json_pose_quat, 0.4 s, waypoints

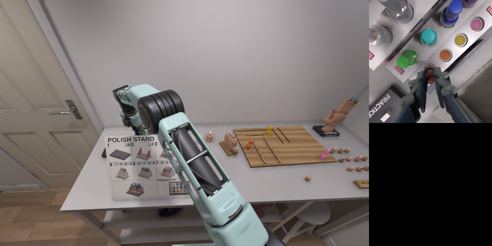R 598 359 117, 8 -5 -100, -50 -87 1, 14. Base. Head -2 40. Camera 5 132 713, 76 -3 -65, -3 -100 0
{"arm": {"position": [0.598, 0.359, 0.117], "rotation": [0.015, 0.966, -0.256, 0.045], "gripper": 0.014}, "base": [0.000, 0.000, 0.000], "head": [-0.034, 0.703]}

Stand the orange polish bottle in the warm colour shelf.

{"arm": {"gripper": 0.025}}
